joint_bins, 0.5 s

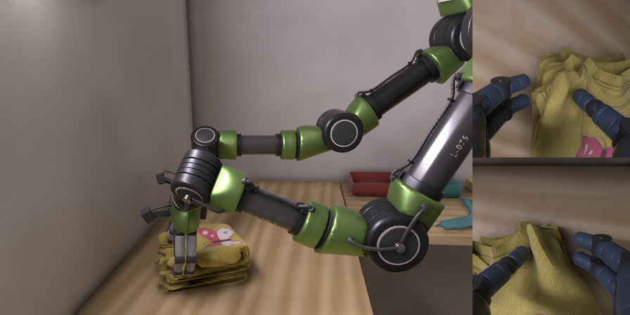R joints -21 48 44 52 -75 77, 731 139 66, 29 29 -91, 35 -92 -19, 45, tips 0 -31 146, 12 30 146, -12 30 147. L joints 15 22 93 45 -88 115, 650 272 69, 21 -9 -97, 53 -83 19, 45, tips 0 32 145, 12 -30 147, -12 -30 147. Torso joints 540. Base. Camera 283 991 467, 31 -92 -23, -95 -31 -3

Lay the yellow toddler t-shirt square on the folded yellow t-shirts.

128 127 137 126 123 134 90 128 128 128 128 128 128 128 128 128 128 130 132 128 124 132 91 128 128 128 128 128 128 128 128 128 128 128 128 128
